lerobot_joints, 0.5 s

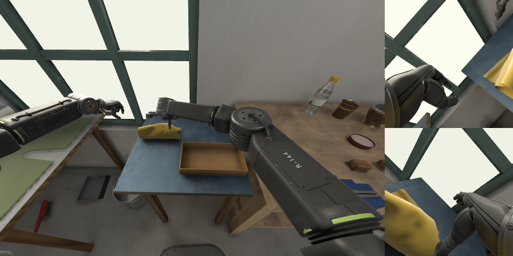R joints 87 -4 -97 57 -135 63 -106, 670 94 118, 19 -2 -98, 98 4 19, 81, tips 13 -28 92, 17 106 93, 3 107 94, -11 107 91, -25 102 74. L joints 92 55 -102 72 86 -31 8, 686 351 136, 23 -2 -97, -95 22 -22, 12, tips 13 -22 104, 13 -57 105, 5 -37 62, -9 -34 55, -18 -34 49. Torso joints 671. Base. Camera 138 -2 546, 73 -3 -69, -4 -100 0
{"right_j1.pos": 87.3, "right_j2.pos": -4.0, "right_j3.pos": -97.4, "right_j4.pos": 57.3, "right_j5.pos": -135.2, "right_j6.pos": 63.2, "right_j7.pos": -106.2, "right_grip.pos": 100, "right_thumb_x.pos": 12.6, "right_thumb_y.pos": -28.1, "right_thumb_z.pos": 92.5, "right_index_x.pos": 17.5, "right_index_y.pos": 106.5, "right_index_z.pos": 92.5, "right_middle_x.pos": 3.3, "right_middle_y.pos": 106.8, "right_middle_z.pos": 94.1, "right_ring_x.pos": -10.7, "right_ring_y.pos": 106.7, "right_ring_z.pos": 91.3, "right_little_x.pos": -24.8, "right_little_y.pos": 101.9, "right_little_z.pos": 73.8, "left_j1.pos": 92.4, "left_j2.pos": 54.8, "left_j3.pos": -101.9, "left_j4.pos": 72.3, "left_j5.pos": 86.0, "left_j6.pos": -31.1, "left_j7.pos": 8.5, "left_grip.pos": 15, "left_thumb_x.pos": 12.6, "left_thumb_y.pos": -22.0, "left_thumb_z.pos": 104.4, "left_index_x.pos": 12.6, "left_index_y.pos": -56.7, "left_index_z.pos": 104.9, "left_middle_x.pos": 5.5, "left_middle_y.pos": -36.7, "left_middle_z.pos": 62.0, "left_ring_x.pos": -8.7, "left_ring_y.pos": -34.2, "left_ring_z.pos": 55.2, "left_little_x.pos": -18.4, "left_little_y.pos": -33.6, "left_little_z.pos": 49.2, "t1.pos": 670.7, "forward.pos": 0.0, "left.pos": 0.0, "turn_left.pos": 0.0}

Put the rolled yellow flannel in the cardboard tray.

{"right_j1.pos": 80.9, "right_j2.pos": -13.3, "right_j3.pos": -98.4, "right_j4.pos": 42.8, "right_j5.pos": -133.2, "right_j6.pos": 60.4, "right_j7.pos": -106.6, "right_grip.pos": 100, "right_thumb_x.pos": 12.7, "right_thumb_y.pos": -24.0, "right_thumb_z.pos": 94.6, "right_index_x.pos": 17.5, "right_index_y.pos": 102.6, "right_index_z.pos": 95.4, "right_middle_x.pos": 3.3, "right_middle_y.pos": 103.8, "right_middle_z.pos": 96.2, "right_ring_x.pos": -10.8, "right_ring_y.pos": 105.2, "right_ring_z.pos": 92.4, "right_little_x.pos": -24.4, "right_little_y.pos": 101.4, "right_little_z.pos": 74.5, "left_j1.pos": 92.4, "left_j2.pos": 54.8, "left_j3.pos": -102.0, "left_j4.pos": 72.3, "left_j5.pos": 86.0, "left_j6.pos": -31.1, "left_j7.pos": 8.6, "left_grip.pos": 15, "left_thumb_x.pos": 12.5, "left_thumb_y.pos": -21.3, "left_thumb_z.pos": 104.6, "left_index_x.pos": 12.5, "left_index_y.pos": -57.4, "left_index_z.pos": 104.9, "left_middle_x.pos": 5.5, "left_middle_y.pos": -36.7, "left_middle_z.pos": 61.9, "left_ring_x.pos": -8.8, "left_ring_y.pos": -34.2, "left_ring_z.pos": 55.2, "left_little_x.pos": -17.7, "left_little_y.pos": -33.7, "left_little_z.pos": 48.4, "t1.pos": 670.7, "forward.pos": 0.1, "left.pos": 0.0, "turn_left.pos": 0.0}
